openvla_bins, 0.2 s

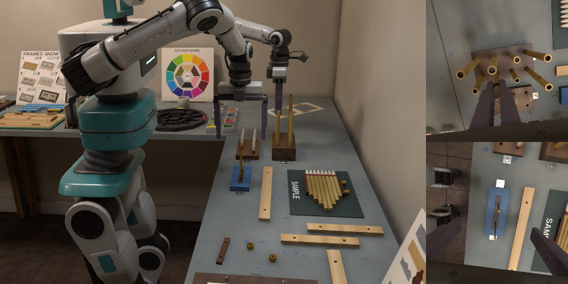R 87 -22 1319, 4 93 38, 99 2 -15, 128. L 239 -116 1547, 3 93 37, -13 37 -92, 10. Base. Camera 628, -3 -93 -37

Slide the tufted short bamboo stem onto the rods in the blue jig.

130 115 123 135 139 122 175 128 107 120 128 128 128 0 128 128 128
